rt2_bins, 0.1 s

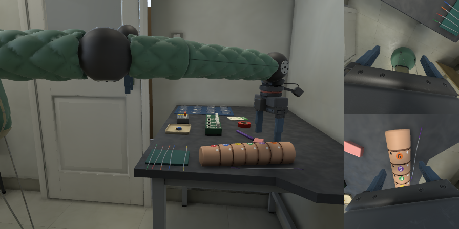R 1080 -113 879, 0 0 -100, 19 -98 0, 88. L 616 179 989, 0 0 -100, 0 -100 0, 110. Camera 729 -882 1112, 6 98 -21, 100 -6 0

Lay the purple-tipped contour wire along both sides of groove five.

0 128 129 128 128 126 121 51 128 128 128 128 128 128 0
